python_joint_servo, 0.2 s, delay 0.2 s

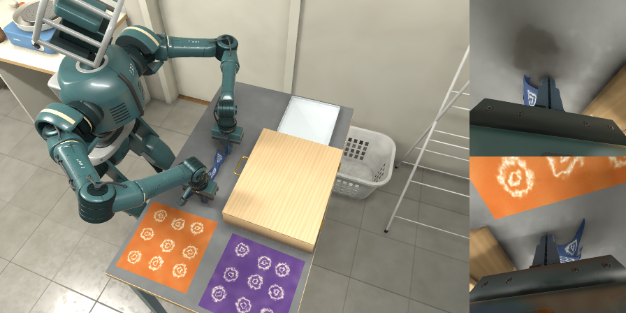R joints 100 36 -118 105 -85 61 -24, 436 -131 15, -1 9 -100, -100 0 1, 2. L joints 79 35 -92 105 -99 80 -14, 427 99 14, -1 -8 -100, 100 10 -1, 2. Torso joints 352. Base. Camera 827 -661 1091, -27 55 -79, 92 38 -5
right.servo_j([1.744, 0.620, -2.068, 1.829, -1.481, 1.071, -0.426])
right.gripper.move(0.002)
left.servo_j([1.375, 0.612, -1.605, 1.828, -1.731, 1.393, -0.248])
left.gripper.move(0.002)
torso.move(0.352)
base.move(0.000, 0.000, 0.000)

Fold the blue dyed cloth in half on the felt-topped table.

right.servo_j([1.728, 0.604, -2.060, 1.779, -1.470, 1.073, -0.459])
right.gripper.move(0.000)
left.servo_j([1.371, 0.596, -1.604, 1.779, -1.728, 1.387, -0.281])
left.gripper.move(0.003)
